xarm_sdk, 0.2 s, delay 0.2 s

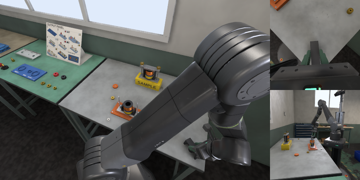R -21 -405 851, 44 -2 -90, -6 -100 0, 30. Base. Head -27 47. Camera -100 -39 1508, 61 -31 -73, -45 -89 0
arm.set_servo_cartesian([-21.0, -405.1, 851.4, -179.7, -26.2, -3.3])
arm.set_gripper_position(228)
base.move(0.0, 0.0, 0.0)
head.move(-26.9, 46.7)

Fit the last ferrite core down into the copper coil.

arm.set_servo_cartesian([3.9, -392.0, 901.6, -179.6, -26.2, 0.0])
arm.set_gripper_position(0)
base.move(0.2, 0.0, 0.0)
head.move(-26.8, 46.7)
